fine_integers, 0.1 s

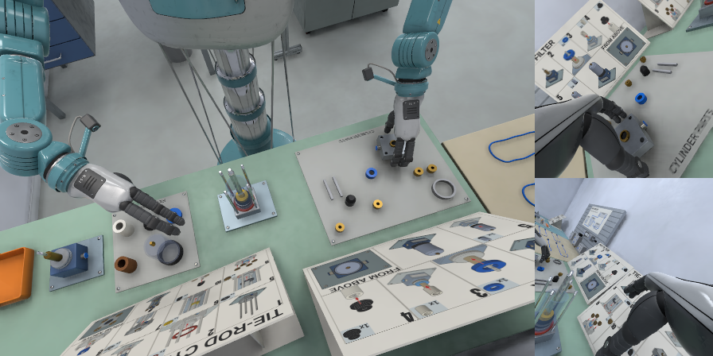R 524 -1 203, 4 47 -88, 44 78 44, 96, tips 15 -12 123, 21 106 124, 4 106 125. L 242 448 25, 0 0 -100, -98 -20 0, 82, tips 15 2 125, 24 -96 126, 6 -95 125. Base. Camera 658 256 669, -42 -15 -90, -14 99 -10
52373,-111,20347,-6948,-28997,-7363,9600,1508,-1197,12309,2119,10569,12423,407,10622,12529,24208,44751,2508,-24323,19883,-3,8237,1499,194,12467,2363,-9553,12572,626,-9533,12524,0,0,0

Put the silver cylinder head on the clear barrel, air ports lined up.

52370,-106,20343,-6947,-28994,-7366,9600,1501,-1190,12311,2123,10560,12426,403,10614,12531,24186,44740,2533,-24327,19882,0,7728,1499,-206,12467,2362,-9153,12571,626,-9033,12524,-13,-16,4
